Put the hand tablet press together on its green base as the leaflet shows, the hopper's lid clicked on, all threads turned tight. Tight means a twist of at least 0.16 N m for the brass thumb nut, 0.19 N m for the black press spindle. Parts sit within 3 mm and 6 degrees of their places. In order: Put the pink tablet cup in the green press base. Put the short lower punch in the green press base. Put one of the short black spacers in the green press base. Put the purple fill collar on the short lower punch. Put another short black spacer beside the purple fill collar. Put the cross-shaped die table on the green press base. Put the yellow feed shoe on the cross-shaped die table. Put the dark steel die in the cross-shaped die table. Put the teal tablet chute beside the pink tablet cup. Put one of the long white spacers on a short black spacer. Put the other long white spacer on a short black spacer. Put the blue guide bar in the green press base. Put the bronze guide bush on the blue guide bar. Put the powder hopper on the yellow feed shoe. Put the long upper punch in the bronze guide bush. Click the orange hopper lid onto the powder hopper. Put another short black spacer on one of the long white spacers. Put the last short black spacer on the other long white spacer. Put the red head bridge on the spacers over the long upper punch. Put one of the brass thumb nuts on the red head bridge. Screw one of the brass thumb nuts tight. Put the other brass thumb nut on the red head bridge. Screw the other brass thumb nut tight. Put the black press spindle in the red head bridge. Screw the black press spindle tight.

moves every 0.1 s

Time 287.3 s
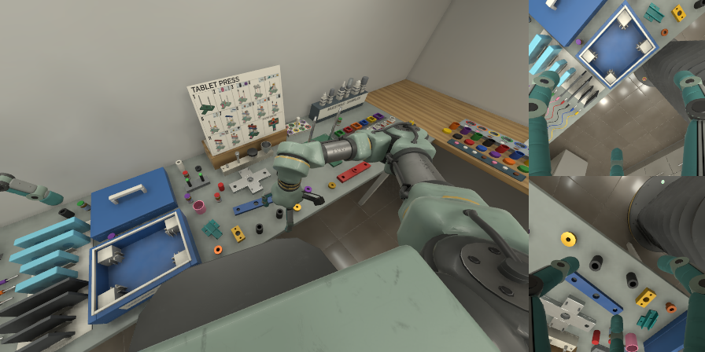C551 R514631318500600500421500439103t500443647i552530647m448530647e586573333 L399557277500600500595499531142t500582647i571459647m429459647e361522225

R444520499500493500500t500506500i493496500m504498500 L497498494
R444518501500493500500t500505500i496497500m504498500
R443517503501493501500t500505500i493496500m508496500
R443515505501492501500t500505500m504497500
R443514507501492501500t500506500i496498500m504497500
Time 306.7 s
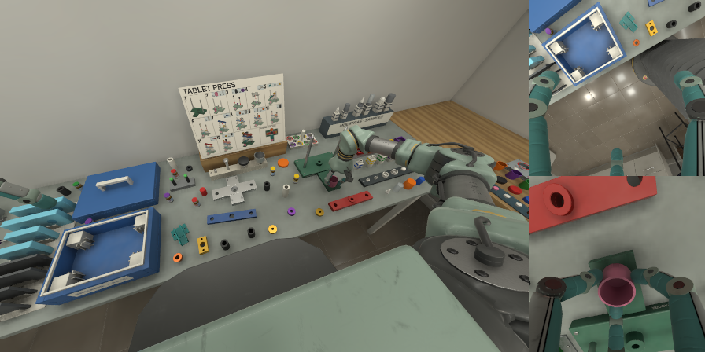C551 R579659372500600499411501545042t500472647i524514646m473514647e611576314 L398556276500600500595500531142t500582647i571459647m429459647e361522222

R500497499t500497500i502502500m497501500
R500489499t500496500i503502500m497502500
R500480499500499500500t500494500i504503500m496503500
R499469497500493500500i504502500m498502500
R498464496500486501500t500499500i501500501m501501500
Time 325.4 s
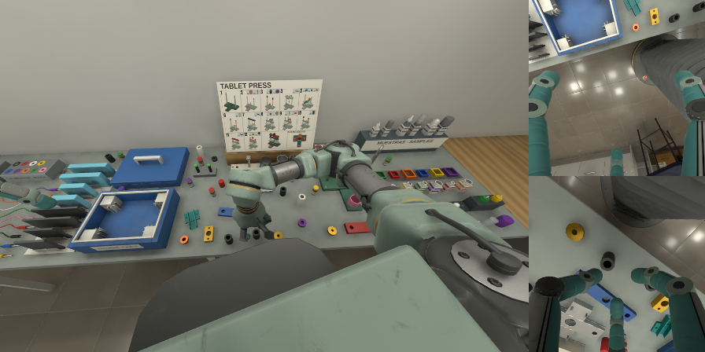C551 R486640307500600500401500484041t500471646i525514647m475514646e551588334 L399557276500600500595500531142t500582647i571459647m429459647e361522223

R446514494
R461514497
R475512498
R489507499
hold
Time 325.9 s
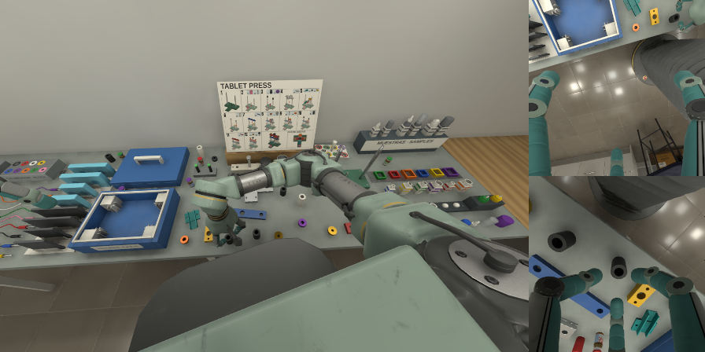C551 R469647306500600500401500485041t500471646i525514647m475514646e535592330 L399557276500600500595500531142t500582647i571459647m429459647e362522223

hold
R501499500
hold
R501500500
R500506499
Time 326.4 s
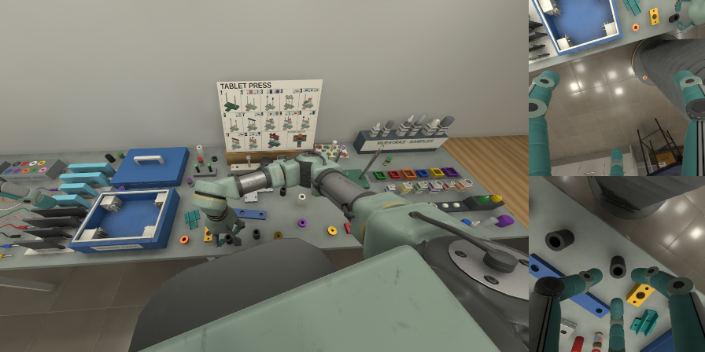C551 R468647306499600500401499485041t500471646i525514647m475514646e535593330 L399557276500600500595500531142t500582647i571459647m429459647e361522223

R499513499
R499522499
R499526499t500504500i496498500m503498500
R500524500t500505500i495497500m504498500
R501518500t500505500
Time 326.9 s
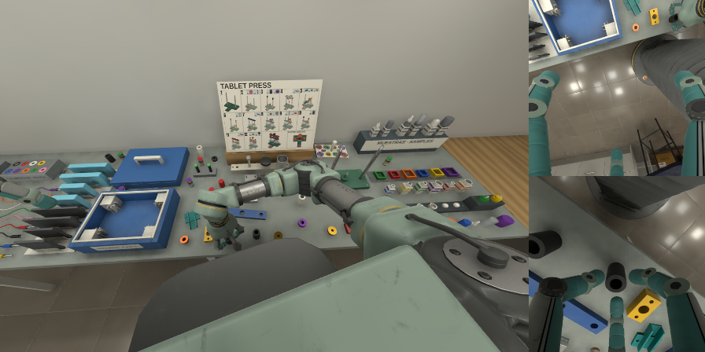C551 R467658306500600500401500485034t500475646i521512647m478513646e535598327 L399557276500600500595500531142t500582647i571459647m429459647e361522223

R501509499t500505500i495497500m504498500
Rt500505500i495497500m504498500
Rt500505500i495497500m504498500
R501499500t500505500i495497500m504498500
Rt500501500i498499499m500499500
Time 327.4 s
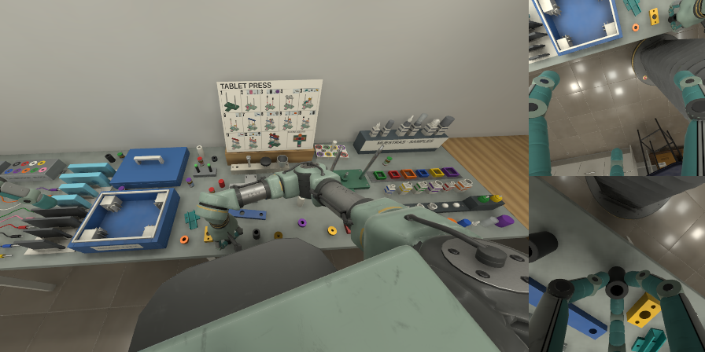C551 R467659306499600500401499485024t500481647i516509648m482511647e535600326 L399557276500600500595500531142t500582647i571459647m429459647e361522223

Rt500503498i495497497m504497498
Rt500506497i491495495m509495496
Rt500508496i490494495m510495495
Rt500507497
R502499499
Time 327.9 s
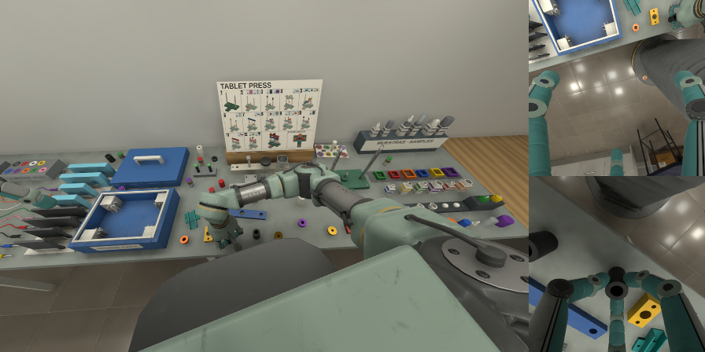C551 R467660306499600500401499485022t500482646i516508646m483510646e535600326 L399557276500600500595500531142t500582647i571459647m429459647e361522223

hold
hold
R502498500
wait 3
R501489499
R502478500
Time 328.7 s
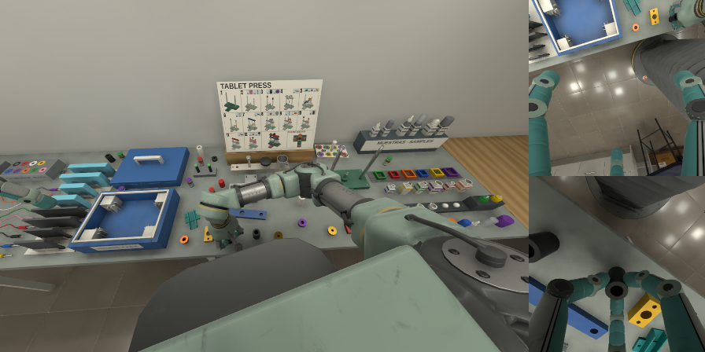C551 R468659306499600500401500485022t500482646i516508646m483510646e535600326 L399557276500600500595500531142t500582647i571459647m429459647e361522223

R506464502500502500500
R513456505500503499500
R527450512500504499500
R540449518500505500500
R552453524500506500500
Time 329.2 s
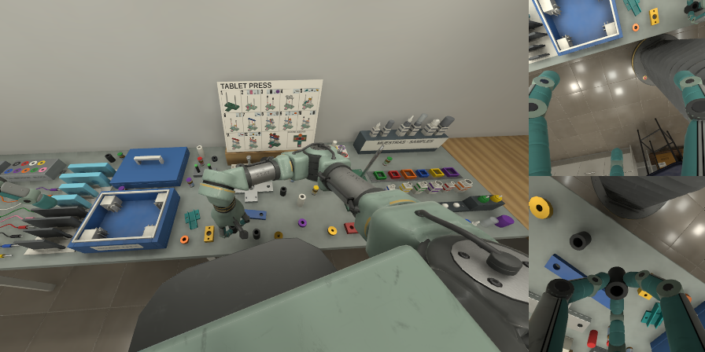C551 R476639310500600500401500490022t500482646i516508646m483510646e542587334 L399557276500600500595500531142t500582647i571459647m429459647e362522223

R557457526500507500500
R560463528500507500500i490496495m509494496
R561466529500507500500
R563470529499508499500
R564472530500508499500
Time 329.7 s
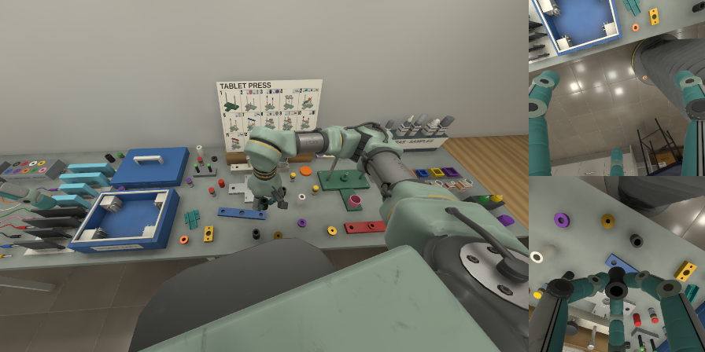C551 R503622324499600500400499501022t500482646i515509646m482510646e572574336 L399557276500600500595500531142t500582647i571459647m429459647e361522222

R565475530500508500500
R565476531500508500500
R566478531500509500500
R566479531500509499500
R566481531500509499500
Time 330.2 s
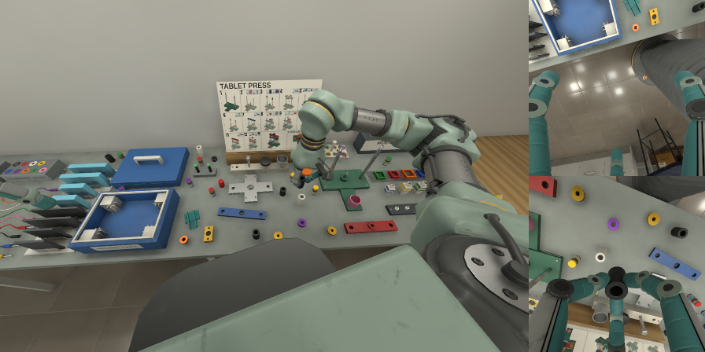C551 R534611339499600500401499515022t500482646i515509646m482510646e602564325 L398556276500600500595500531142t500582647i571459647m429459647e361522222

R566482531500509499500i492496496m510495495
R566483531500509500500
R566484531501508500500
R567485532501508500500
R567487531500508499500t500504499i494497498m506497498
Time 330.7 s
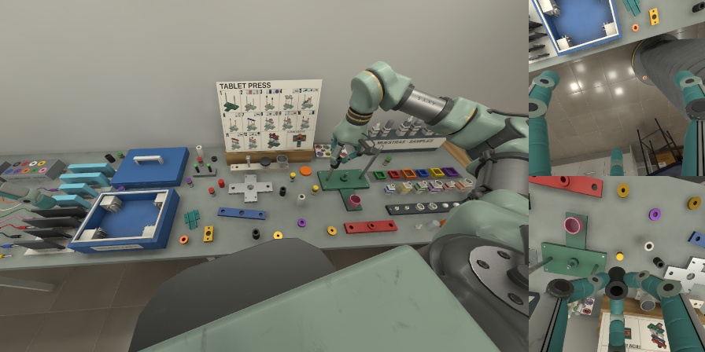C551 R565604354499600500404499529022t500482646i515509646m483510646e620556310 L398556276500600500595500531142t500582647i571459647m429459647e361522223

R567488531500508499500t500505498m507496497
R567489531500507499500i492496497m508496497
R567490532501507500500t500506497i491496496m509495496
R565492531501506499500t500507497
R560494528501505499500m510495495
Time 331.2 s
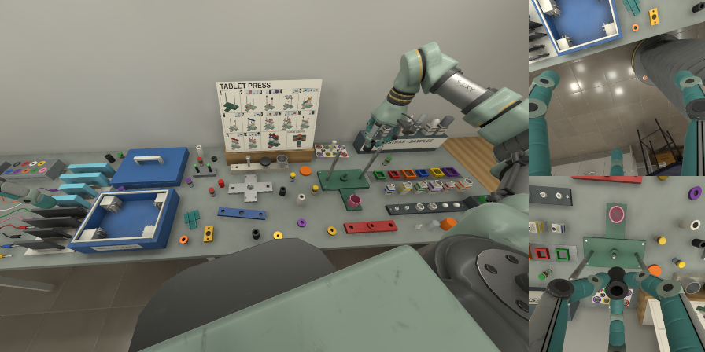C551 R597599369499600500408499540022t500482646i515509647m482510646e624552305 L398556277500600500595500531142t500582647i571459647m429459647e360522223

R552497524501504499500
R539500518501503499500
R526503513501502499500
R513502506
Rt500504498i494497497m506496497
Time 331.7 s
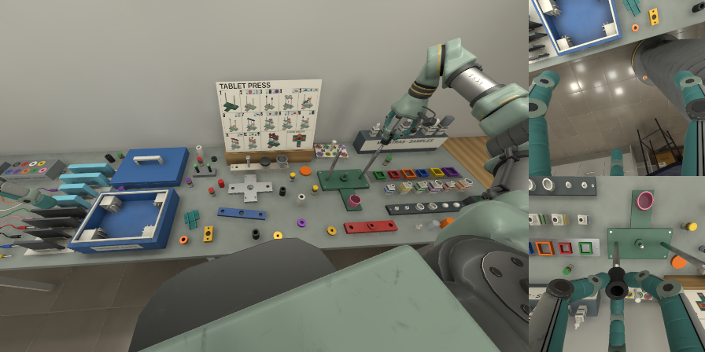C551 R614600378499600500410499544022t500482646i516509647m483510646e622551308 L398556276500600500595500531142t500582647i571459647m429459647e360522222

hold
hold
R499498499
R499500499
R499505500
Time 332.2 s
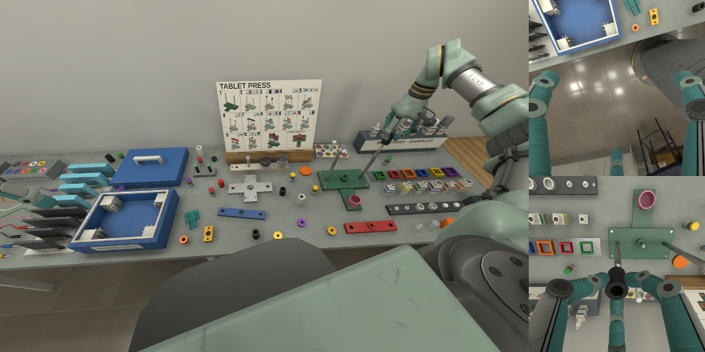C551 R615600378500600501410500544022t500481646i516509646m482510646e622551308 L398556276500600500595500531142t500582647i571459647m429459647e360522223

R498511499
R499516499
R499518498
R500518498
R500519498
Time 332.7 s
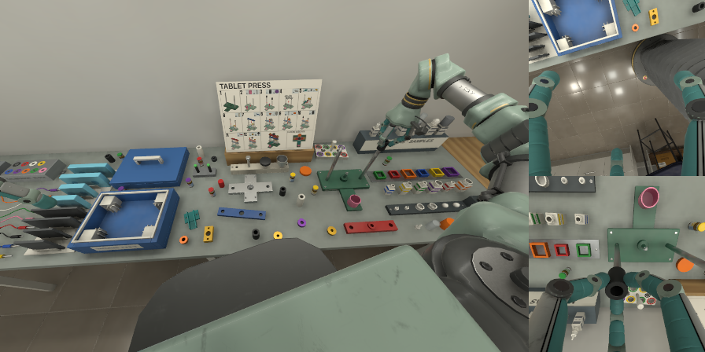C551 R614609378500600500410500544022t500481646i516509646m482510646e622554307 L398556276500600500595500531142t500582647i571459647m429459647e360522222

R499526499
R500533499501500501500
R501530498503500506500
R502522498506500511500
R503514498507500515500i493497497m508496497
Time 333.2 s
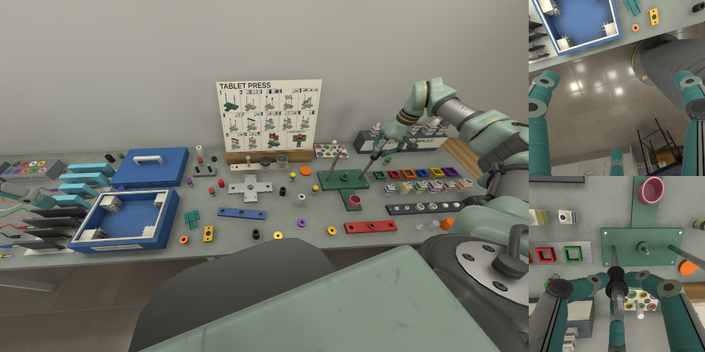C551 R614622378491599505411490544022t500482646i516509646m483510646e623559305 L398556276500600500595500531142t500582647i571459647m429459647e361522222

R503510497508500516500t500505498i492497497
R503508498508500516500
R502507498508500515500i491496496m508494496
R502508498508500515500i490495495m509493495
R502508498508500516500t500504499i489495495
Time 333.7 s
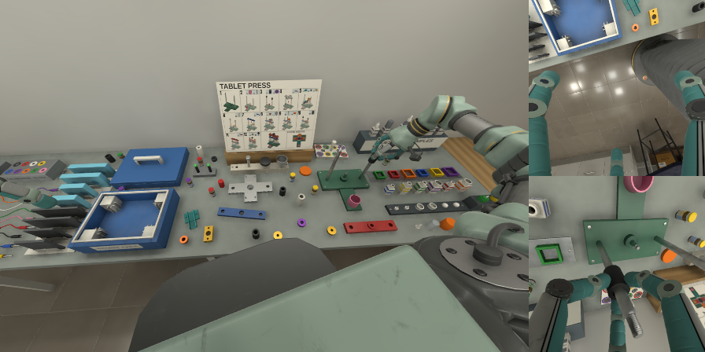C551 R615626378467593516417463541022t500483645i516510647m483512646e628561299 L398556277500600500595500531142t500582647i571459647m429459647e360522223

R502510499508500516500m510492495
R502513499508500515500
R502522499507500512500
R501534499505500509500
R500545500e487524512
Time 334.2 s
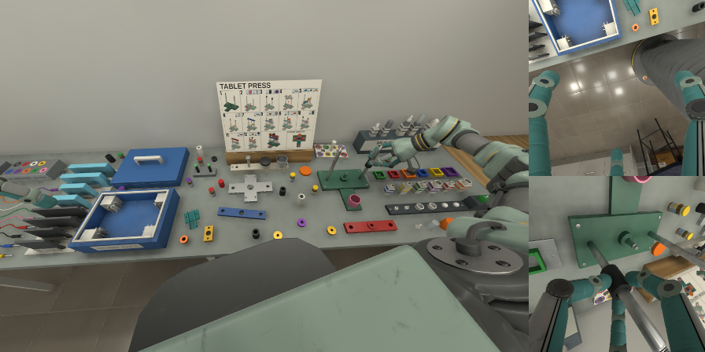C551 R616636378450583525426444536022t500484644i517510647m482513647e628566298 L398557277500600500595500531142t500582647i571459647m429459647e360522223

R499549500
R499546500500500501500t500501501i488495494
R498539500
R498529500
R498520499i486496494m510490494
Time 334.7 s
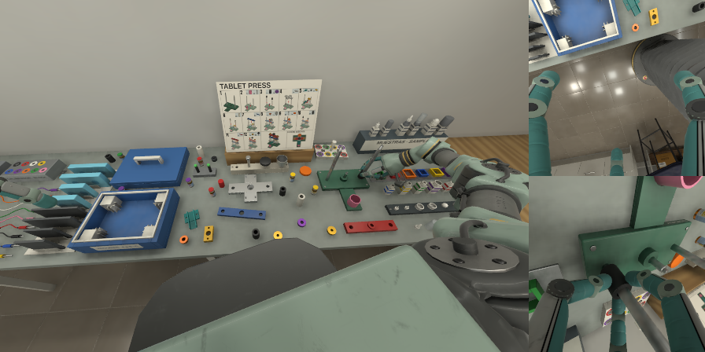C551 R616654378449582525426443536023t500484644i518510648m482513647e621577303 L398556277500600500595500531142t500582647i571459647m429459647e361522223

R498511499
hold
hold
Rt500501500i490496495m508493495
R498502500t500501500i496499499m503497499
Rt500499500i501500500m499500500
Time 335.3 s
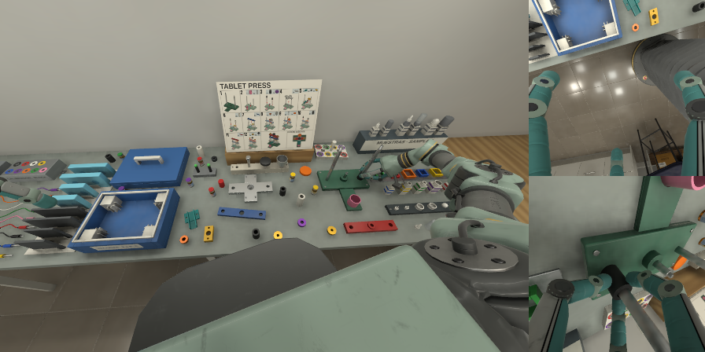C551 R616656378449582526426443536023t500484645i517511648m482513647e620579304 L398556277500600500595500531142t500582647i571459647m429459647e361522223

R499500500t500497500i502501500m498500500
R503492497t500495501i502501500m497501500
R508482494t500499500i499500499m500500499
R514470491t500495500i504502499m496502499
R516460490500500499500t500495501i504502499m497501500
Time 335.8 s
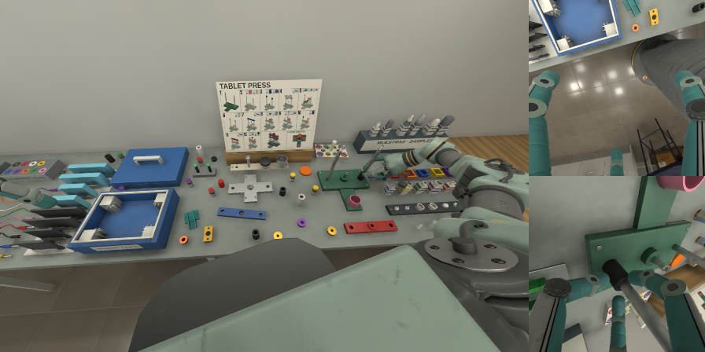C551 R619651376449582525427443536030t500480645i520513647m480515647e622575301 L398556277500600500595500531142t500582647i571459647m429459647e360522222

R512448493500499498500t500491501i507503499m495501500
R504437497499498496500t500493501i504501499
R497429500498498495500t500495501m497500500
R492424501498498494500t500497501i501500500
R487422500498497493500
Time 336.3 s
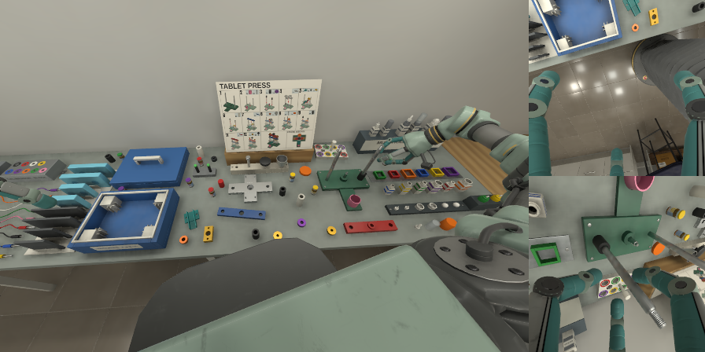C551 R621622375454586523422448536044t500471646i526515646m474515647e630559295 L398556277500600500595500531142t500582647i571459647m429459647e360522223

R482423498498497492500m499500500
R475428495498497492500t500499500
R469437491498497492500t500499500i501501500
R463454487498497493500
R458472482498497494500t500499500m499500500
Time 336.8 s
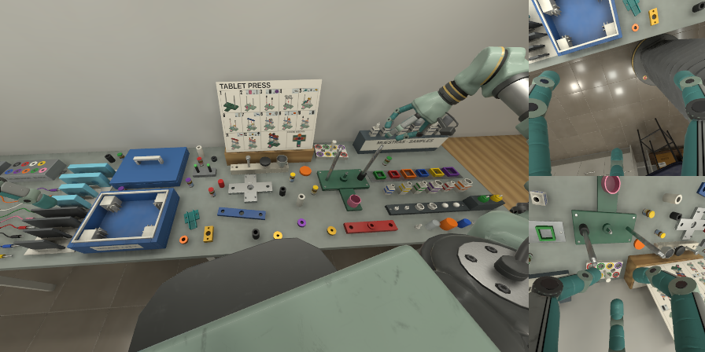C551 R609592373464592518415460533046t500469647i527516646m473515647e632551293 L398556277500600500595500531142t500582647i571459647m429459647e360522223

R451493476498497494500
R446511471497496493500t500499500i501500500m499501500
R444528468497496492500
R445539466497496491500
R448546466497496491500
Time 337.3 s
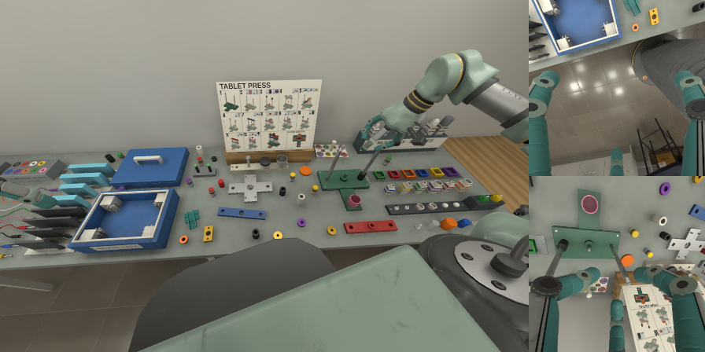C551 R586598360476596513409473530048t500468647i528516647m472516647e633551291 L398556277500600500595500531142t500582647i571459647m429459647e360522223

R450549466496496492500
R452551466496496492500
R453551465496496493500
R454551464497496493500
R455551464497497493500e476530529
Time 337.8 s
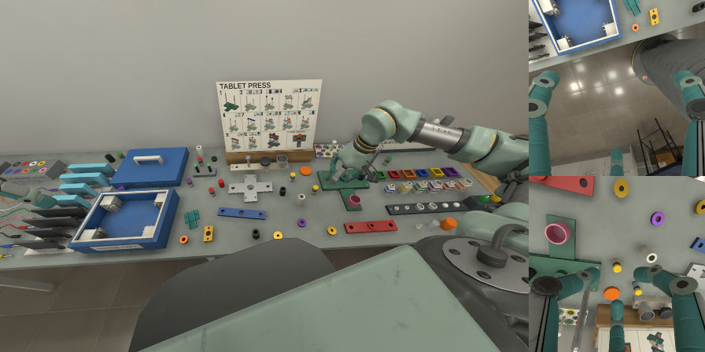C551 R563623344488599506404487525048t500468647i528516647m472516647e627561299 L398556277500600500595500531142t500582647i571459647m429459647e361522223

R455550463497497493500
R455548462497497493500
R458542463497497494500
R462535466498498496500
R474527475499498497500
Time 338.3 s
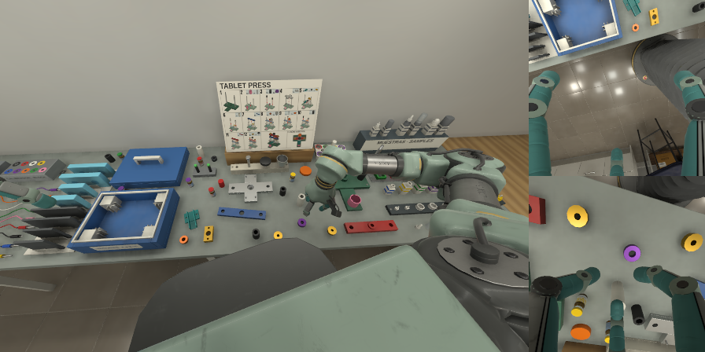C551 R543644328498600501402498521048t500468647i528516647m472516647e613577312 L398556277500600500595500531142t500582647i571459647m429459647e361522223

R484520484499499498500
R494511493
hold
R501500499
hold
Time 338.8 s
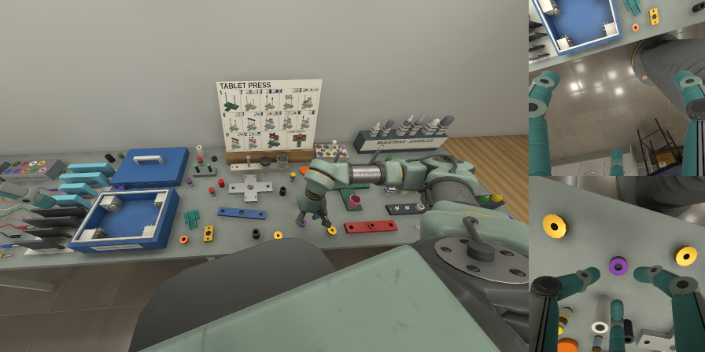C551 R539650324500600500402500520048t500468647i528516647m472516647e608583314 L398556276500600500595500531142t500582647i571459647m429459647e361522223

hold
R500507499
R499517499
R499527499
R499531499t500504500i496498500m504497500
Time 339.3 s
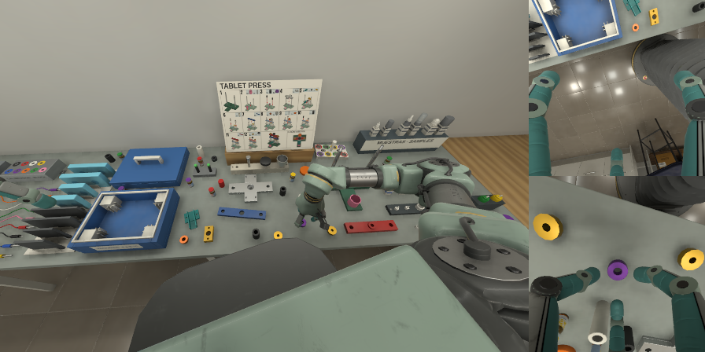C551 R539656324500600500402500520048t500468647i528516647m472516647e607586313 L398556277500600500595500531142t500582647i571459647m429459647e361522223

R499528499t500505500m505497500
R500522499t500505500i496498500m505497500
R500512499t500505500i496498500m505497500
Rt500505500i496498500m505497500
Rt500505500i496498500m505497500
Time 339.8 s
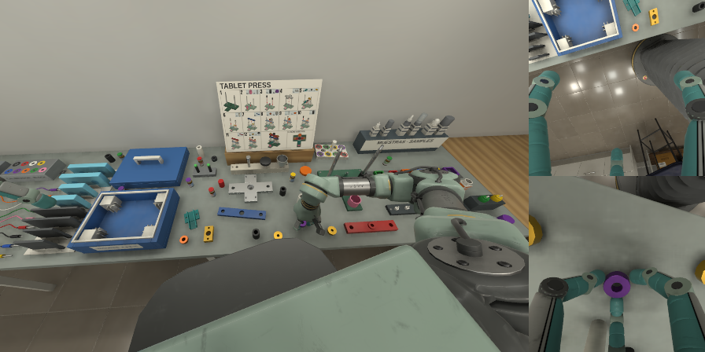C551 R538665324500600500402500520034t500476647i522513647m479512647e606591312 L398556277500600500595500531142t500582647i571459647m429459647e361522223

R501499499t500505500i496498500m505497500
Rt500501500i496497500m501500500
Rt500503498i496497498m505497497
Rt500508496i490494495m512493494
Rt500514494i484491492m517490491
